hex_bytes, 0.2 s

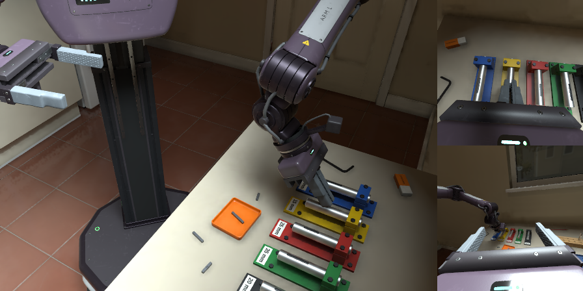R -212 285 519, 98 7 -20, -20 2 -98, 110. L 211 550 526, 52 80 -30, -50 0 -87, 4. Camera 606, 0 62 78, 100 0 0

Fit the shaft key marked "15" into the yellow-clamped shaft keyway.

8008008008008008000007E9804813800800800FFF
